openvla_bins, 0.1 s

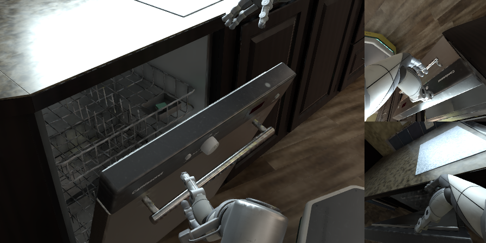R 160 -262 1018, -56 81 -17, -59 -25 77, 104, tips 9 -10 133, 25 112 135, 7 113 135, -11 113 131. L 11 136 750, -44 -50 74, -15 -77 -62, 54, tips 13 -16 134, 25 -86 135, 7 -86 135, -11 -87 131. Camera 1357, 0 -80 -60

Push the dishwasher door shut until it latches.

128 128 128 128 128 128 255 128 128 128 128 128 128 128 128 128 128 128 128 125 132 136 146 129 114 133 128 128 128 128 128 128 128 128 128 128 128 128
